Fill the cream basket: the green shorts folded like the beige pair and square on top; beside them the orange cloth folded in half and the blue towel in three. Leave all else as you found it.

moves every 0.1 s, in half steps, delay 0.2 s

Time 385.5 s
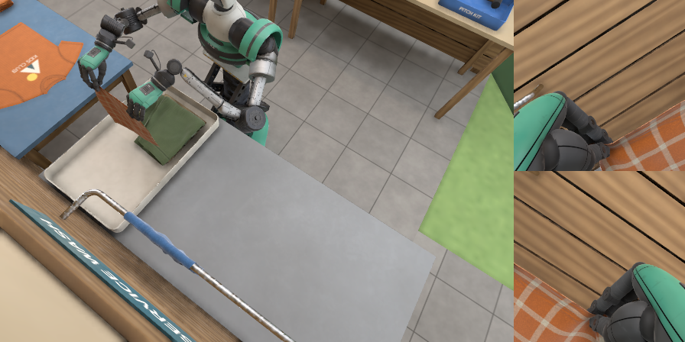C566 R367723434484587454452453426000t514546623i522552626m504549626r487547622l472549609e372742542 L405723405458587474558548566000t514454624i522448626m505451625r487453622l472451609e510738412

hold
hold
hold
hold
hold
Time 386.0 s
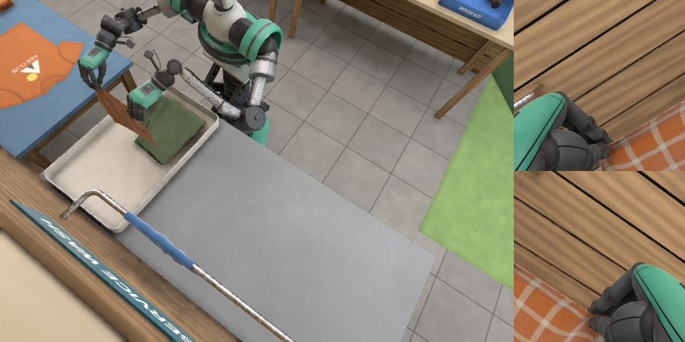C566 R367723434484587454452453426000t514546623i522552626m504549626r487547622l472549609e372742542 L405723405458587474558548566000t514454624i522448626m505451625r487453622l472451609e510738412

hold
hold
R498504501 L500504500
R496508501 L497508500
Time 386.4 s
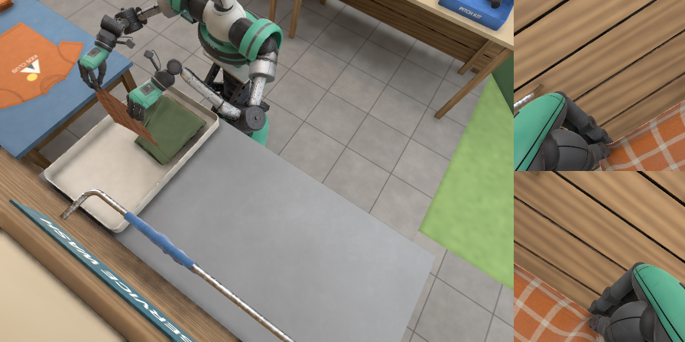C566 R367723434484587454452453426000t514546623i522552626m504549626r487547622l472549609e372742542 L405723405458587474558548566000t514454624i522448626m505451625r487453622l472451609e510738412

R493516504502500499500 L494516502502500499500
R490522506 L493522504
R488528508502502499500 L491528505502502499500
R487532509502502499500 L491532505
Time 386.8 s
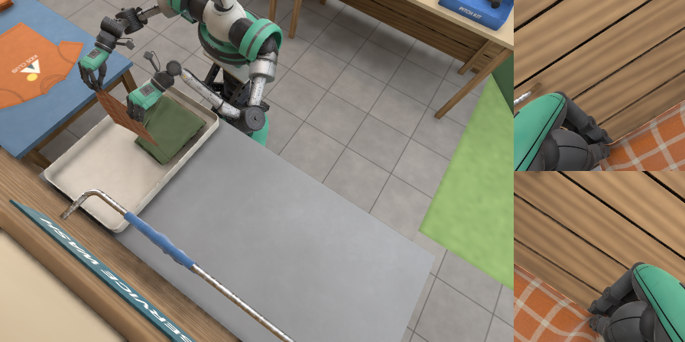C566 R366726434484588455452453426000t514546623i522552626m504549626r487547622l472549609e372743543 L404725406458587475558547567000t514454624i522448626m505451625r487453622l472451609e509739413

R485534508 L490534504
R485534508503500497500 L490534504503500500500
R485532508503502497500 L490532504504502499500
R487530506 L490532501
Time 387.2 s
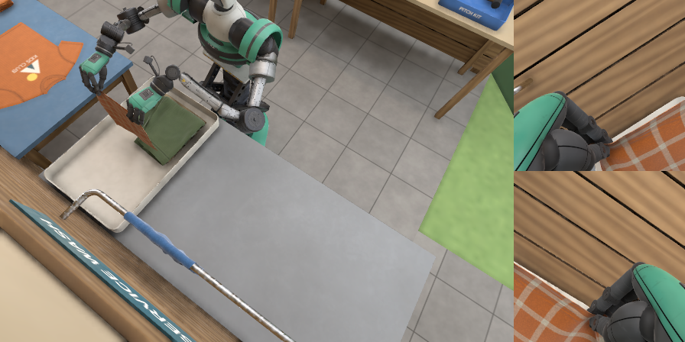C566 R363733436485589456451455426000t514546623i522552626m504549626r487547622l472549609e373746548 L402732407458588476559546567000t514454624i522448626m505451625r487453622l472451609e509743414

R487528501502502499500 L492530497502500499500
R486526496503500497500 L491526492502500499500
R485524492 L489524488502500499500
R484526488504500499500 L485526483503500497500
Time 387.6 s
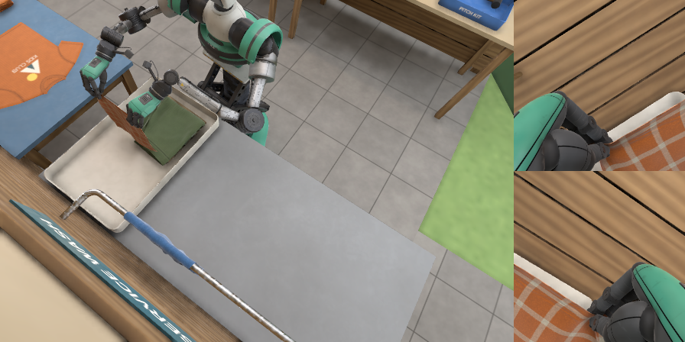C566 R361738436486589457450456425000t515546623i522552626m504549626r487547622l472549609e373747549 L400738407459589478560544567000t514454624i522448626m505451625r487453622l472451609e509745415

R480526483 L484526482503500497500
R480524480503502497500 L484526479503500497500
R480526480503502497500 L483526475503500497500e496498501
R480526477503500497500 L482528473503500497500e494498500
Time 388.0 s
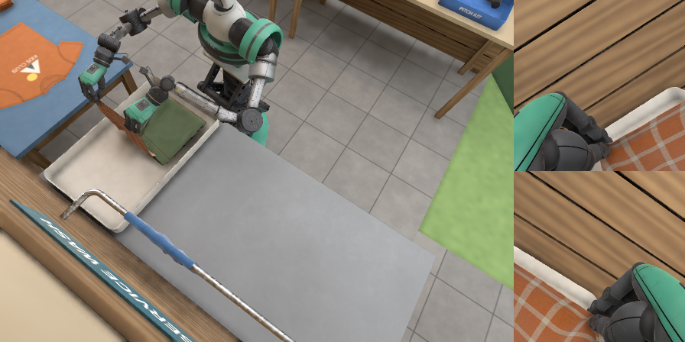C566 R358744433487590459449459424000t515546623i522552626m504549626r487547622l472549609e374748548 L397743404461590480561542568000t514453624i522448626m505451625r487453622l472451609e508746416

R476528473503500497500 L481528472503500497500
R475532471506500498500 L479532467505500496500t506464478
R475530469506500498500 L478530466505500496500
R475530469 L478530466505500496500
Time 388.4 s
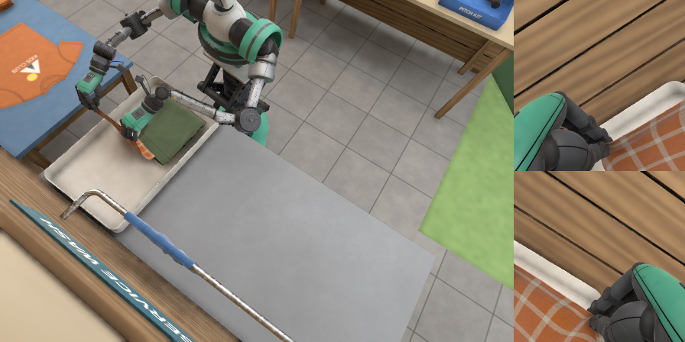C566 R354750428490592462448462423000t515547623i522552626m504549626r487547622l472549609e375749544 L392749399463591482562539569000t515452623i522447627m505450626r487453622l472451609e506746416

R476528470503502497500 L479528467
R478528472 L479526470
R478526474 L481528472500500500500
R479528476 L482528473
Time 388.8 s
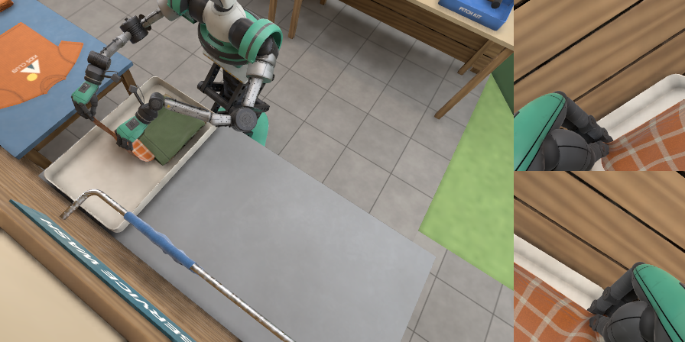C566 R349756421492593464447466422000t515547623i522552626m504549626r487547622l472549609e376749537 L388755393465592485563535570000t515451623i523446627m505451625r487453622l472451609e503746417

R479528476 L482528473
R478530474 L481530472
R479530473 L481530472
R479530473 L482530470
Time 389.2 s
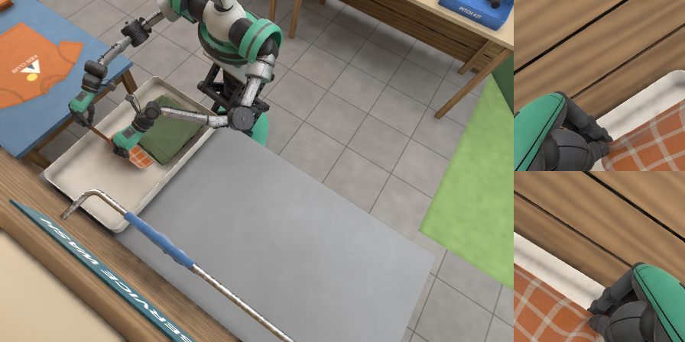C566 R345762416492593465447466422000t515547623i522552626m504549626r487547622l472549609e378750532 L383761387465593485563535570000t515451623i523446627m505451625r487453622l472451609e500747418

R480528475 L482530473
R480526477 L483528475
R482526479 L484526479
R484524482 L486524481
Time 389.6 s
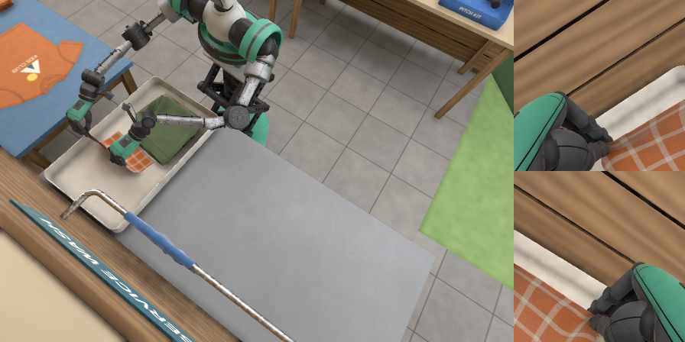C566 R340769410492593465447466423000t515547623i522552626m504549626r487547622l472549609e380749526 L379768381465593485563535570000t515451623i523446627m505451625r487453622l472451609e495747421

R487520485 L488520484
R489516488 L490516485
R492510491 L495512488
R495506494500498500500 L496508493
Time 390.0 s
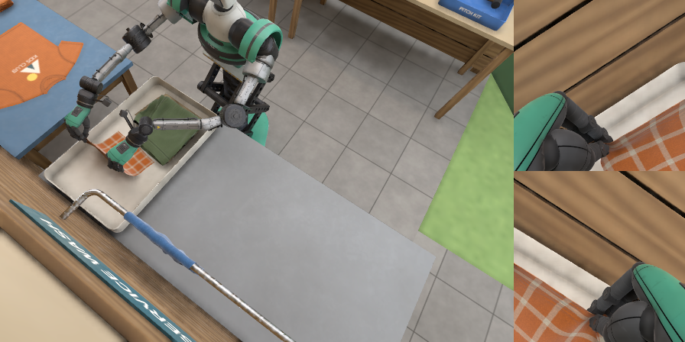C566 R338773407492593465447466423000t515547623i522552626m504549626r487547622l472549609e382749522 L376772378465593485563535570000t515451623i523446627m505451625r487453622l472451609e492747422

R496502498
hold
hold
hold
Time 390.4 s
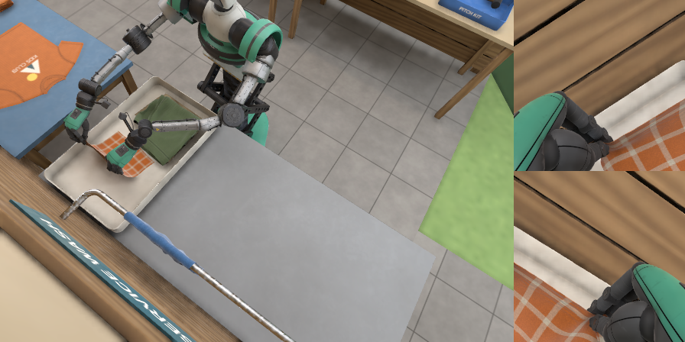C566 R337774406492593464447466422000t514547623i522552626m504549626r487547622l472549609e382748520 L375773377465592485563535570000t515451623i523446627m505451625r487453622l472451609e491747423

hold
R499504498500502500500 L499504496501500502500
R496508495 L496508493
R493512492500502503500 L492512488498502501500
R492514491498504504500 L491514484
R489518491497504503500 L488518481498502501500
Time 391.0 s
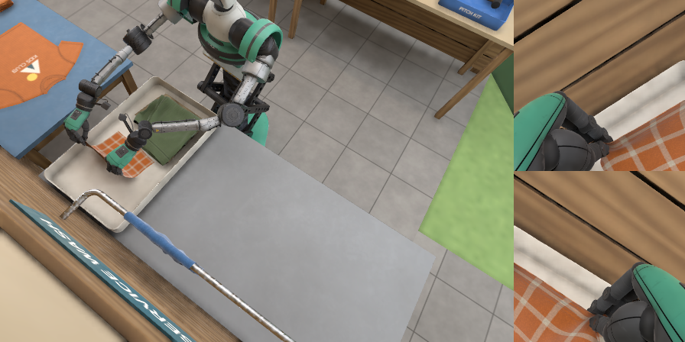C566 R336775405491593464447465423000t515547623i522552626m504549626r487547622l472549609e383748519 L374775375464592485563536569000t515451623i523446627m505451625r487453622l472451609e489746423

R489518491497504503500 L488518481498504504500
R491512492498504501500 L491514484
R496508495498504501500 L496510490497502503500
R500504503500504500500 L503504497498502501500
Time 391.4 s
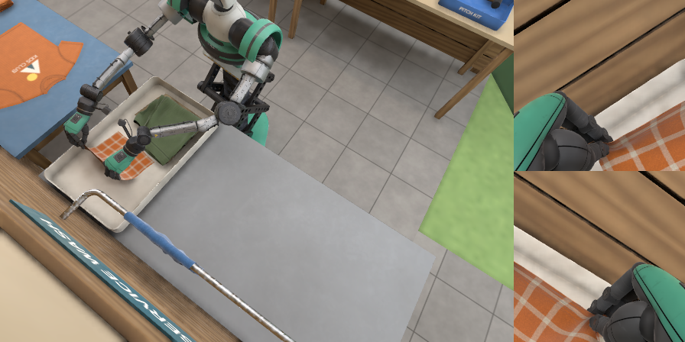C566 R334779402489592463445463425000t515547623i522552626m504549626r487547622l472549609e385748517 L372778372462591485564537567000t515451623i523446627m505451625r487453622l472451609e486745425

R505502509 L508502506502502499500e510498494
R512498516502502499500 L513500512503502497500
R517498522503502497500e490508528 L519498518503500497500
R522498528503502497500 L525500526503500497500
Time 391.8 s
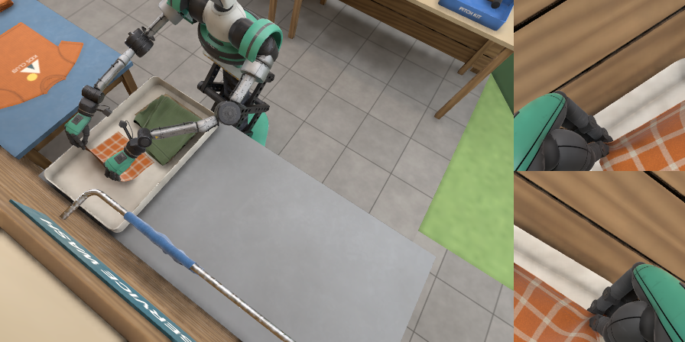C566 R335780403488592464444464426000t515547623i522552626m504549626r487547622l472549609e385749518 L373779373463592486565537567000t515451623i523446627m505451625r487453622l472451609e488745424

R526498533503502497500 L528498529503502497500
R528500534505500496500 L529500527503502497500
R528500534 L529500527503500497500
R525500531503500497500 L527500527503500497500
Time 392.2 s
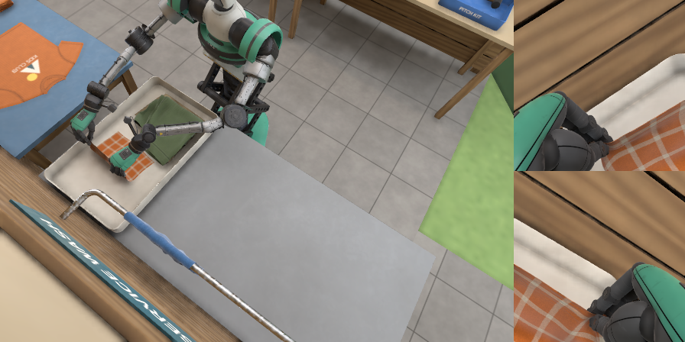C566 R341780409490593466442466425000t515547623i522552626m504549626r487547622l472549609e383753525 L378779378464592488566534567000t515451623i523447627m505451625r487453622l472451609e494749422

R522500531503502497500 L525500526503500497500
R521504527505502496500 L524504524505502496500
R521510527 L523510523
R521518527503500497500 L523518523503500497500
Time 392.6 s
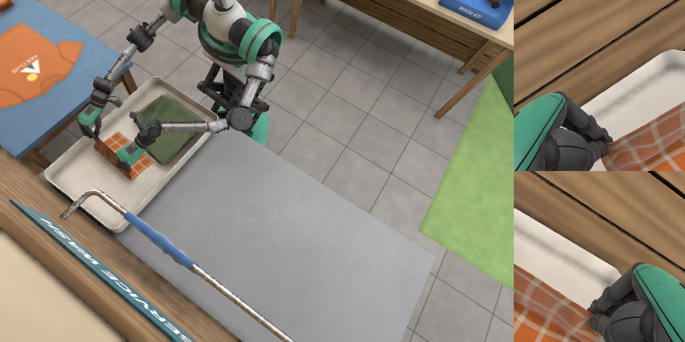C566 R346780415491594468441469425000t515547623i522552626m504549626r487547622l472549609e382755531 L383779384466593490567532567000t514451623i523447626m505449626r487453622l472451609e500751421

R519526528503500497500 L523528523505500496500
R518534527505500496500 L523534523e523512499
R518538527 L523538523503500497500
R518540524503500497500 L521540521503498497500
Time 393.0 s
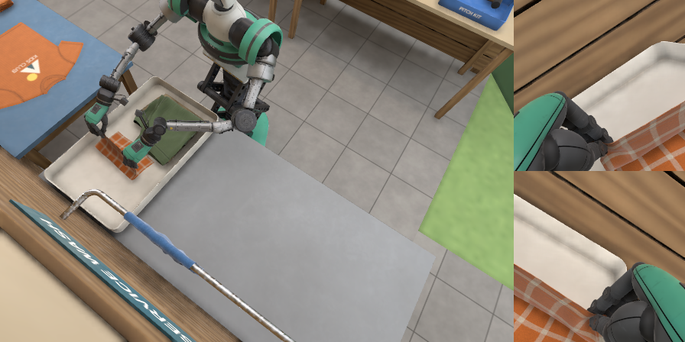C566 R350785420493595470441472425000t515547623i522552626m504549626r487547622l472549609e383759536 L387784389467594492568529568000t514450622i523447626m505448626r487453622l472451609e504754421

R517538522503500497500 L520540520503500497500
R514536522503500497500 L517536517503500497500
R513532518503500497500 L515532514
R509524513 L512524511
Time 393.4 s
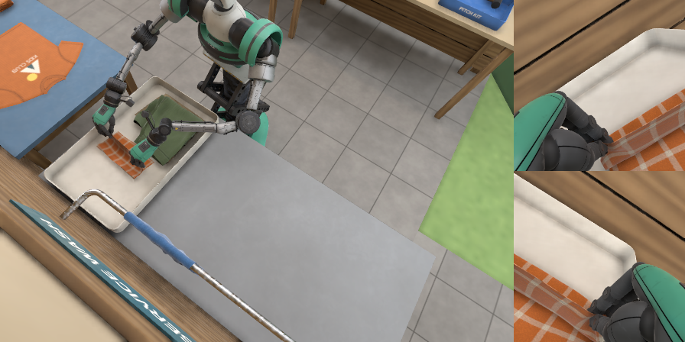C566 R354792424495596471440474424000t515547623i522552626m504549626r487547622l472549609e384761540 L390792393469595494568527568000t514450622i523447626m505448626r487453622l472451609e508757422

R505514509e497498508 L508518506502500499500
L504508502
R498502504
hold
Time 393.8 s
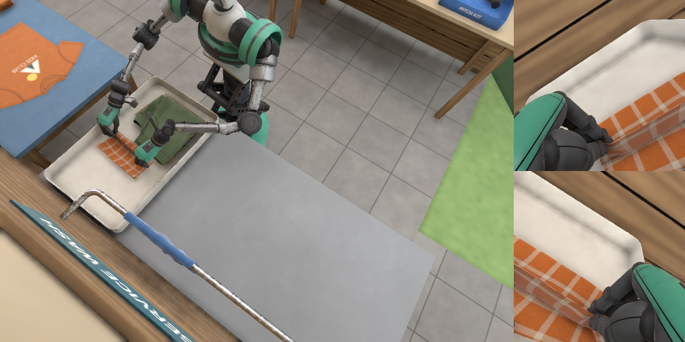C566 R356797426495596472440475424000t515547623i522552626m504549626r487547622l472549609e384763542 L392796395469595495568526569000t514450622i523447626m505448626r487453622l472451609e510759423

hold
R500502503 L504504499
R501506504 L506508500499498498500
R504512507 L508512503
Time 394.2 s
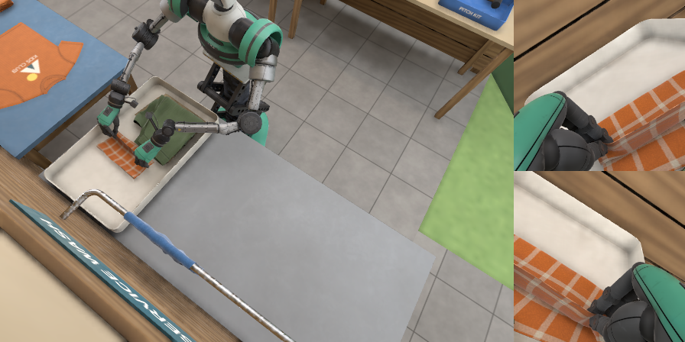C566 R356797427496596472440475424000t515547623i522552626m504549626r487547622l472549609e384762543 L392796395469595495568526568000t514450622i523447626m505448626r487453622l472451609e510759423

R505514509 L508514503497500500500
R504514507500498503500 L508514503497500500500
R502510506t506533480i496475488 L507510502t507468480i496524488
R501504507t504524487i497481491m501493495r500503500l500502500 L506506500t505478487i497519491m500509494r500497500l500497500
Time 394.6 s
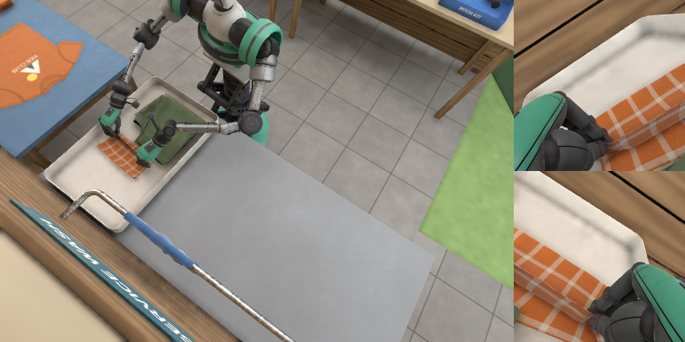C566 R357800428496596472440475424000t515547623i522552626m504549626r487547622l472549609e385763544 L393799396469595494568526568000t514450622i523447626m505448626r487453622l472451609e511761424

Rt502509497i498491496m500498498r500504500l500504500 L504502499t503494497i498509496m500504497r500496500l500496500
R498498504502500499500t500490502i500504499m500508500r501506499l500512501 L504498499500500497500t502513502i500496499m499494500r501494499l499490500
R498496504t500493502i499499499m500503500r500505500l500504500 L504496499t503510502i500500499m500500499r500495500l500495500
R498494504502500499500t500486502i498502498m501509500r500508500l501505499 L503494500502500499500t503515502i499495499m500495499r500492500l500494500
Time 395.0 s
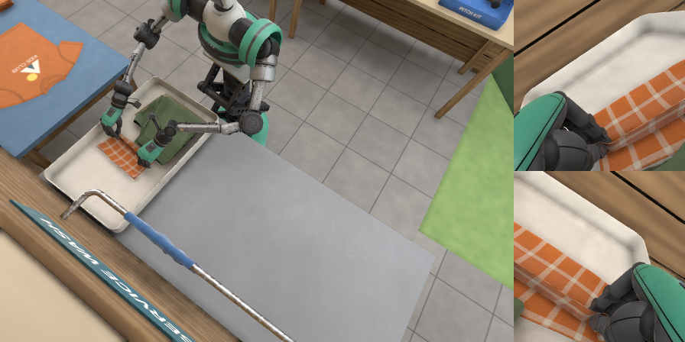C566 R357801428495596472441475423000t515546623i523557627m504552625r488551621l472555610e385764545 L394800397470595493568526568000t513453623i522446626m504445626r488449621l472446609e511761424

R501494502t500493501i499501499m500503500r499504500l501501499 L500494503t501507501i499498499m500498499r500495500l501498500
R503492500502500499500t500492500i500507500m500507500r500508500l500507500 L500492503502500499500t500508500i500493500m500493500r500492500l500493500
R503490500t500499500i500503501m500501500r500503500l500503500 L500490503502500499500t500502500i500497500m500497500r500496500l500496500
R501490502502500499500t500495500i500507501m500506500r500507500l500507500 L500488500502500499500t500506500i500493501m500493501r500492500l500492500
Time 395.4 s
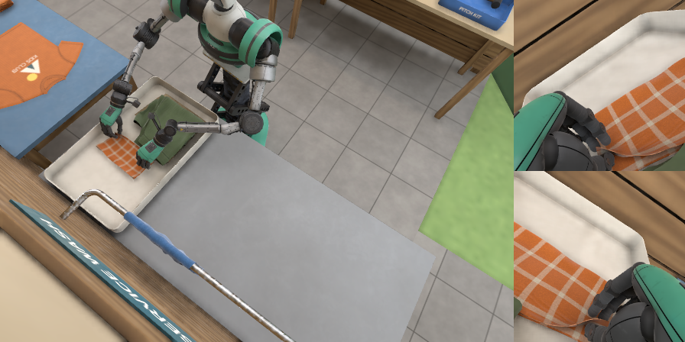C566 R357800429496596474441476423010t515534625i521558625m504559625r487558621l473560609e384763545 L394799397471596494568525569010t515467625i521442625m504441625r488441621l472440609e511761424

R501490502t500499500i500502500m500502500r500502500l500502500 L500488500502500499500t500502500i500497500m500497500r500497500l500497500
R501482502t500494500i500507500m500507500r500507500l500507500 L501484502t500507500i500493500m500493500r500493500l500493500
R501474502498500501500t500499500i500501500m500501500r500501500l500501500 L503476503498500501500t500501500i500498500m500499500r500499500l500498500
R503462503497500503500t500494500i500505500m500505500r500505500l500506500 L503462503497500503500t500506500i500494500m500494500r500494500l501494500
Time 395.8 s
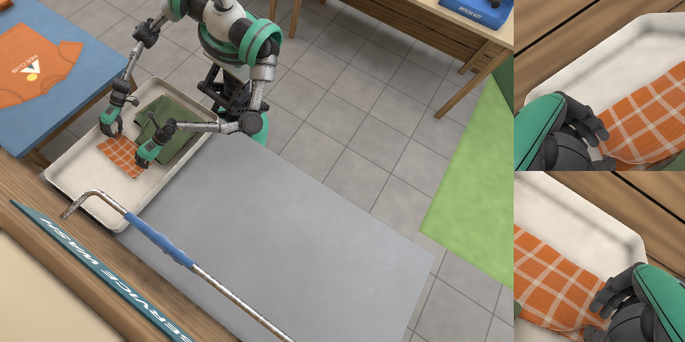C566 R357797429496597474441477423019t515530625i521564626m504564625r487564621l472566609e384763545 L394796397472596495569524569021t515471624i521435625m504435625r488434621l472433609e511760423

R504452502497500503500t500499500i500501500m500501500r500501500l500501500 L503450503495500504500t500502500i500498500m500498500r500498500l501498500e508484488
R504440502495500504500t500494500i500506500m500506500r500506500l500506500 L503440503495500504500t500506500i500495500m500495500r500494500l500495500
R504434502495500504500t500499500i500501500m500501500r500501500l500501500 L504434505495500504500t500502500i500498500m500498500r500498500l500498500
R503430503495500504500t500494500i500506500m500506500r500506500l500506500 L505430503495500504500t500504500i500496500m500496500r500496500l500496500
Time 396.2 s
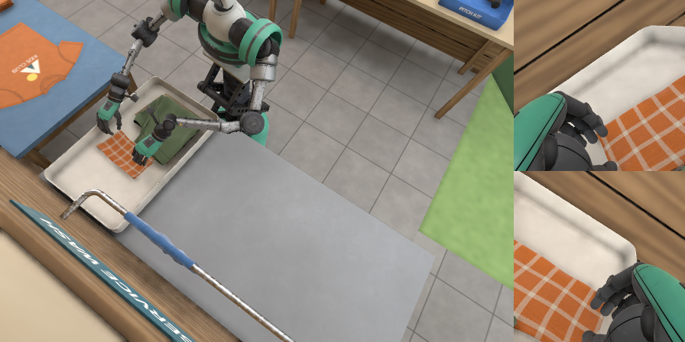C566 R358787429494596472441474423027t515526625i521568626m504568625r487569621l472571609e382761546 L395787397469595492568527568031t515476624i521430625m504430625r488429621l473428609e512757421

R504428502495500504500t500499500i500501500m500501500r500501500l500501500 L504430502495500504500t500502500i500498500m500498500r500499500l500498500
R504430502495500504500t500495500i500505500m500505500r500505500l500505500 L503430503495500504500t500504500i500496500m500497500r500497500l500497500
R504434502495500504500t500499500i500501500m500501500r500501500l500501500 L503434503495500504500t500502500i500498500
R503440500495500504500t500495500i500504500m500504500r500504500l500504500 L504440502t500503500i500497500m500497500r500497500l500497500
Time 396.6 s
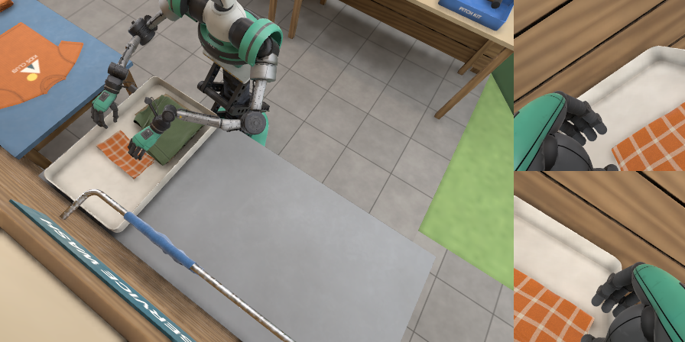C566 R358774429492595469442470424034t515522625i521572626m504572625r487572622l472574609e381759546 L395774398467594490567531567037t515479624i521427625m504427625r488426622l473424609e513755420

R501450502t500499500i500501500m500501500r500501500l500501500e487482498 L503450503497500503500e498480489
R501464502498500501500t500496500i500504500m500504500r500504500l500504500 L501464502t500503500i500498500m500497500r500497500l500497500
R501478502498500501500 L501476502r500498500
R503488500r500502500 Li500499500
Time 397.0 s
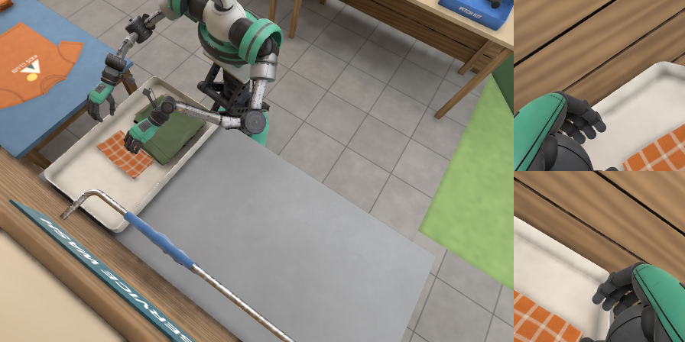C566 R359763430489594467443467425041t515519625i521575626m504575626r487576622l472578609e378755545 L396762398465593487566534567044t515482624i521424625m504424625r487423622l472421610e512751418

L500496500
hold
R500500500
hold
B500504501
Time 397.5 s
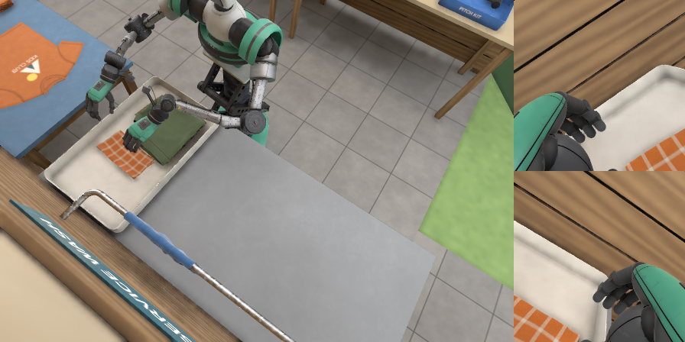C566 R359761430489593466443466425046t514516625i521578626m504578626r487578622l472580609e378754544 L396760398465593487566534567047t515484624i521423625m504422625r487422622l472420610e512750417

B499512502
L502500499498500501500 B499521503
L507500496 B498529504
B498537505
B498544506
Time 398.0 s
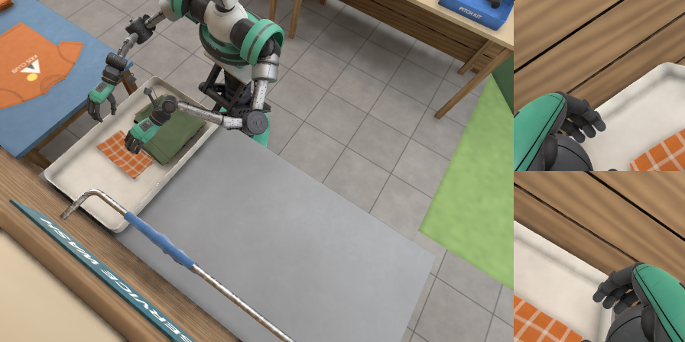C566 R364761426490593466443466425047t514516625i521578626m504578626r487578622l472580609e384754539 L401760394465593486566535567047t515484624i521423625m504422625r487422622l472420610e519750412

B498549507
B497554508
B497559509
B497562509
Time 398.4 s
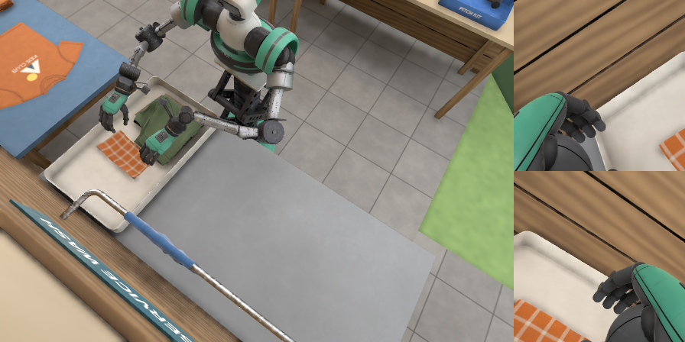C566 R378761414490593466444466424047t514516625i521578626m504578626r487578622l472580609e395754528 L416760383465592486565535568047t515484624i521423625m504422625r487422622l472420610e532750404

B496563510
B496564510
B496563509
B497561509
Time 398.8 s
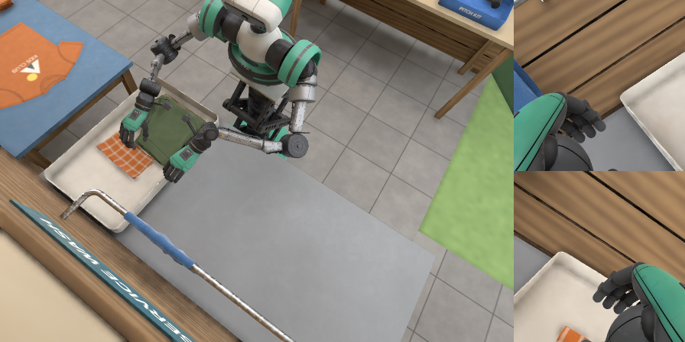C566 R402761395491593465446466423047t514516625i521578626m504578626r487578622l472580609e415754510 L440760365465592485563535570047t515484624i521423625m504422625r487422622l472420610e555750390

B497558509
B497554508
B497549507
B498543506
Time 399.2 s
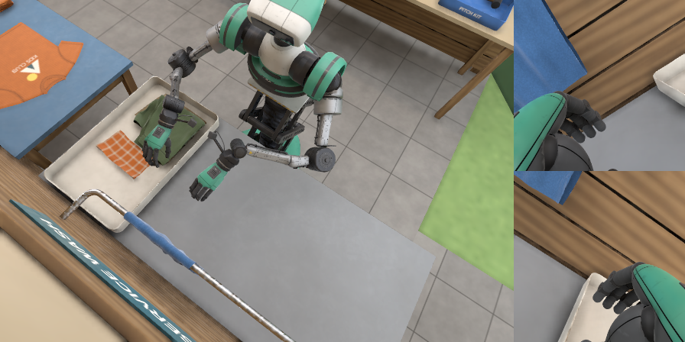C566 R426761377492593465449466421047t514516625i521578626m504578626r487578622l472580609e436754492 L466760348465592484561535571047t515484624i521423625m504422625r487422622l472420610e580750376

B499535505
B499527504
B499519503
B499511502
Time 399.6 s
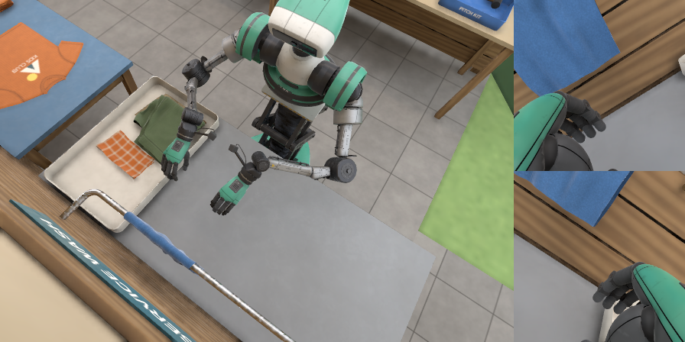C566 R444761364492593465450466420047t514516625i521578626m504578626r487578622l472580609e451754480 L484760336465592483559535572047t515484624i521423625m504422625r487422622l472420610e597750366

hold
hold
hold
hold
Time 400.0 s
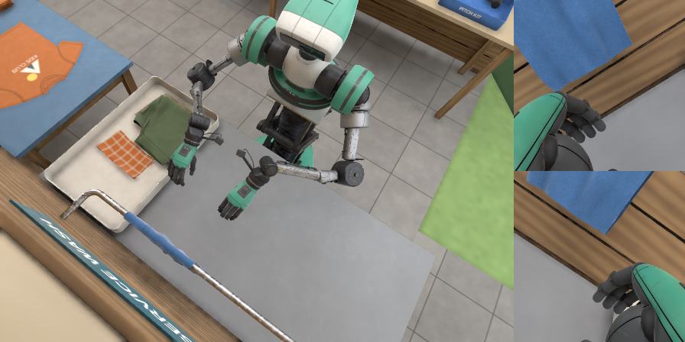C566 R449761361492593465451466420047t514516625i521578626m504578626r487578622l472580609e456754477 L489760333466592483559535573047t515484624i521423625m504422625r487422622l472420610e602750363

hold
hold
hold
hold
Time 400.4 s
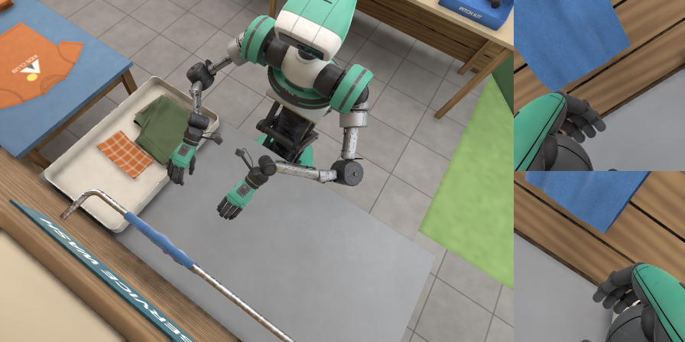C566 R448761361492593465451466420047t514516625i521578626m504578626r487578622l472580609e456754477 L489760333466592483559535573047t515484624i521423625m504422625r487422622l472420610e602750363

hold
R500510500e507520496 L500510500e494526508
R500528500e513550491 L500528500e485560516
R500548500502500499500e515572487 L500550500502500499500e480588520
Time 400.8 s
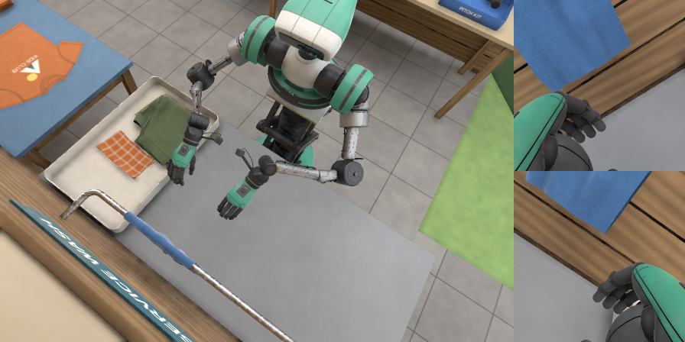C566 R448761361493593465451466420047t514516625i521578626m504578626r487578622l472580609e456754477 L488760333466592483559535573047t515484624i521423625m504422625r487422622l472420610e602750363

R499556498e515580487 L499558498e480594520
R497556497e515578487 L500556497e482590519
R500548500e511572488 L502548499e482580513
R501538502e508566488 L501540502e482574510
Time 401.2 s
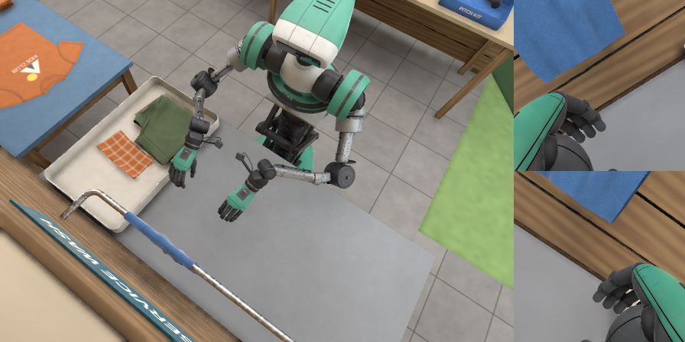C566 R448770361493594466450467420047t514516625i521578626m504578626r487578622l472580609e459767475 L488769333466593484559534573047t515484624i521423625m504422625r487422622l472420610e599766367

R501534502e507564486 L501534502e480572510
R500526500e505562482 L500528500e477570510
R500502500 L494504500e503496497
hold
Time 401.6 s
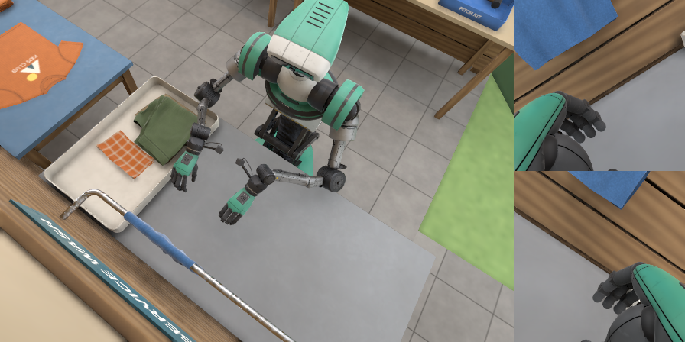C566 R448778361492594466450466420047t514516625i521578626m504578626r487578622l472580609e460780473 L489777333466593484559535573047t515484624i521423625m504422625r487422622l472420610e595781370

hold
L499500498
hold
hold
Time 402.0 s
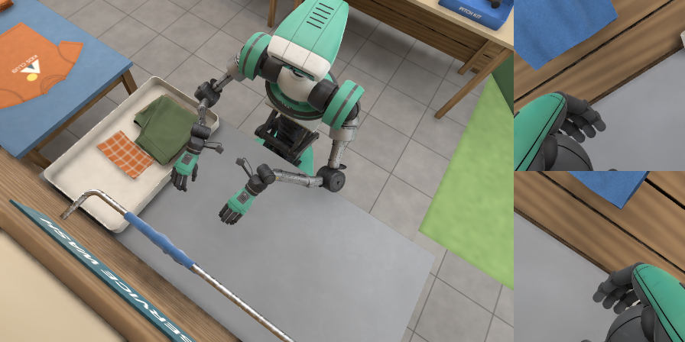C566 R448778361493594466450467420047t514516625i521578626m504578626r487578622l472580609e460780473 L489778333466593483559535573047t515484624i521423625m504422625r487422622l472420610e596781370

Re480478510
Re459456517
Re453444520
Re458444519
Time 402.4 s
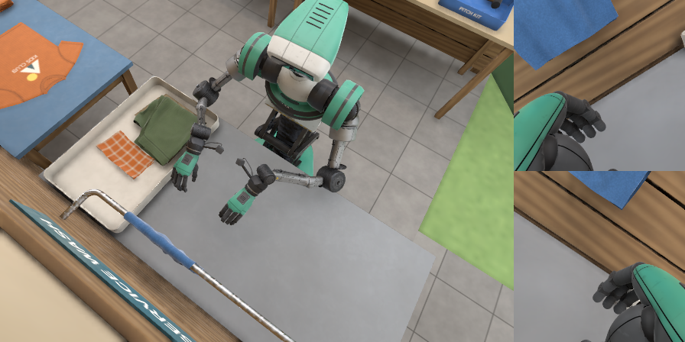C566 R448778361493594465451466420047t514516625i521578626m504578626r487578622l472580609e459779473 L489778333466593483559535573047t515484624i521423625m504422625r487422622l472420610e596780370

Re462442515
Re468446512
hold
hold
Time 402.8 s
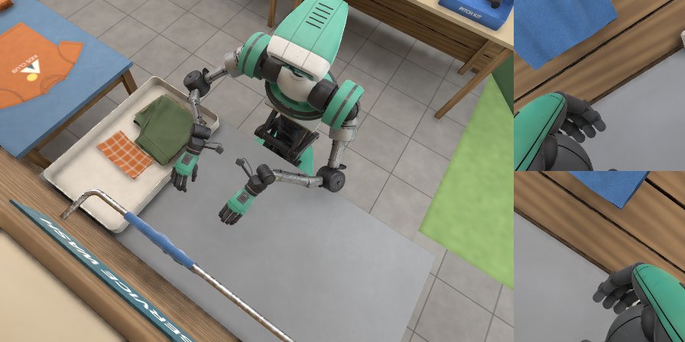C566 R448778361493594466450467420047t514516625i521578626m504578626r487578622l472580609e450767477 L488778333466593483559535573047t515484624i521423625m504422625r487422622l472420610e596780370

hold
R500500500
hold
R500498500i500499500m500499500l500499500 L500498500m500501500r500501500l500501500
R496488498499500498500 L500488497501500502500
R490476495497500497500t501501500r500499500 L498476491503500503500t500498500i500501500
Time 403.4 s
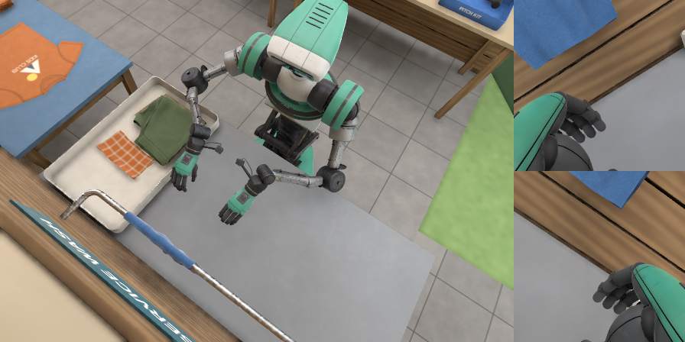C566 R448778361493594466450467420046t514516625i521578626m504578626r487578622l472580609e448763478 L488778333466593483559535573047t515484624i521423625m504422625r487422622l472420610e596780370

R485460492495500494500e492482494 L497460484505498506500t500499500m500501500
R481448490495502491500i500499500m500499500r500499500l500499500e492478491 L496446480506498510500r500501500l500501500
R474434488492502488500e494476487 L496434474508498512500
R471426485491502487500t500501500m500499500r500499500l500499500 L496426469509498513500t500499500r500501500
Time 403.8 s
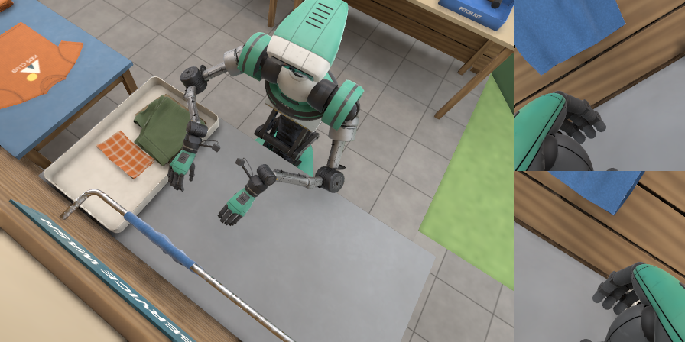C566 R445771359497593463448466421045t515517625i521577626m504577626r487577622l472579609e447760477 L488770330462592486557535574045t515483624i521423625m504423625r487423622l472421610e593778368

R470426484490502485500 L497426466509498513500t500494500i500503500m500502500
R471428483490502485500i500499500m500499500r500499500l500499500 L495430467510498515500t500499500i500501500m500501500r500501500l500501500
R474436483488502486500r500499500 L496438469510496515500t500495500i500503500m500502500
R480446483487504485500t500502500i500498500r500499500 L499446469510496518500t500501500i499500500m500501500r500501500l500501500
